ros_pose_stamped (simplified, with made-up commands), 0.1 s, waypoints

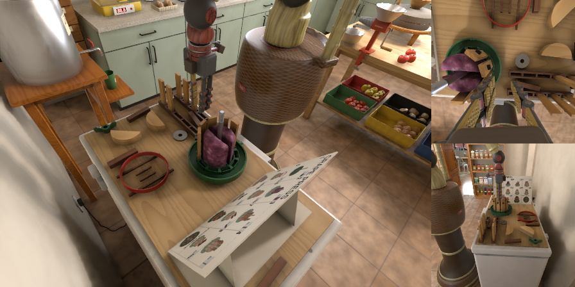R 485 152 212, 0 0 -100, 33 -94 0, 34. Base. Camera 746 709 674, -35 -58 -73, -88 46 6
pose: {position: {x: 0.4850, y: 0.1516, z: 0.2120}, orientation: {x: -0.986, y: -0.168, z: -0.001, w: 0.002}}
gripper: {position: 0.0341}
base: {forward: 0.0000, left: 0.0000, turn_left: 0.000}

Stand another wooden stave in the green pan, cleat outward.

pose: {position: {x: 0.4549, y: 0.0816, z: 0.2153}, orientation: {x: -0.988, y: 0.154, z: 0.002, w: -0.004}}
base: {forward: 0.0006, left: 0.0003, turn_left: 0.000}
